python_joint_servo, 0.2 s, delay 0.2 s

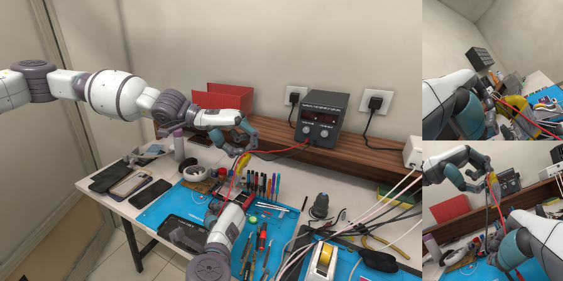R joints 40 71 -38 132 -24 -33 144, 637 -213 83, 51 71 -48, 86 -43 27, 0, tips 20 47 154, 32 60 154, 6 60 153. L joints 126 24 -99 100 -117 8 -152, 726 -270 248, 19 -59 -78, -23 75 -62, 0, tips 24 -45 133, 27 -68 135, 9 -55 79. Torso joints 344. Camera 241 -473 560, 74 49 -47, 54 -84 -2
right.servo_j([0.695, 1.245, -0.665, 2.308, -0.424, -0.583, 2.521])
right.gripper.move(0.000)
right.move_thumb(0.020, 0.047, 0.154)
right.move_index(0.032, 0.060, 0.154)
right.move_middle(0.006, 0.060, 0.153)
left.servo_j([2.191, 0.413, -1.721, 1.750, -2.046, 0.131, -2.648])
left.gripper.move(0.000)
left.move_thumb(0.024, -0.045, 0.133)
left.move_index(0.027, -0.068, 0.135)
left.move_middle(0.009, -0.055, 0.079)
torso.move(0.344)

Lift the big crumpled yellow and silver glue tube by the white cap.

right.move_thumb(0.024, 0.070, 0.146)
right.move_index(0.029, 0.047, 0.149)
right.move_middle(0.006, 0.057, 0.152)
left.servo_j([2.192, 0.413, -1.722, 1.751, -2.044, 0.131, -2.648])
left.move_thumb(0.025, -0.054, 0.129)
left.move_index(0.029, -0.059, 0.130)
